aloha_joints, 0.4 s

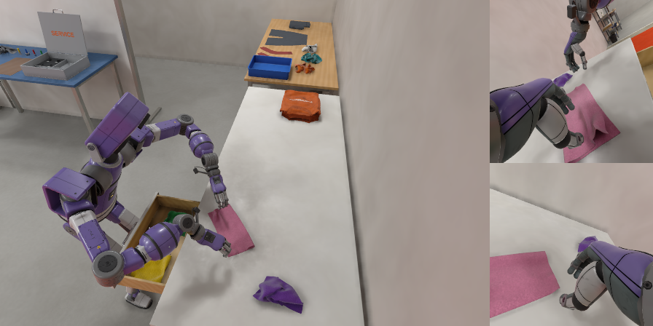R joints 104 41 -85 106 -144 66 -94, 601 -83 878, 14 21 -97, 99 -13 11, 40, tips 15 19 124, 21 75 125, 4 74 125, -13 75 122. L joints 91 68 -78 114 84 -26 -13, 509 153 871, 21 -24 -95, -58 75 -32, 46, tips 15 -16 124, 21 -78 125, 4 -77 125, -12 -78 122. Torso joints 375. Base. Camera 864 -721 1956, -19 73 -66, 96 27 2
[1.597, 1.193, -1.353, 1.998, 1.462, -0.452, -0.219, 0.48, 0.015, -0.016, 0.124, 0.021, -0.078, 0.125, 0.004, -0.077, 0.125, -0.012, -0.078, 0.122, 1.818, 0.707, -1.480, 1.844, -2.512, 1.155, -1.647, 0.42, 0.015, 0.019, 0.124, 0.021, 0.075, 0.125, 0.004, 0.074, 0.125, -0.013, 0.075, 0.122, 0.375, 0.000, 0.000, 0.000]

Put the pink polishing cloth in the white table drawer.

[1.668, 1.054, -1.343, 1.868, 1.426, -0.611, -0.144, 0.48, 0.015, -0.017, 0.124, 0.021, -0.078, 0.125, 0.004, -0.077, 0.125, -0.012, -0.078, 0.122, 1.812, 0.665, -1.469, 1.915, -2.556, 1.359, -1.470, 0.42, 0.015, 0.020, 0.124, 0.021, 0.075, 0.125, 0.004, 0.074, 0.125, -0.013, 0.074, 0.122, 0.375, 0.000, 0.000, 0.000]
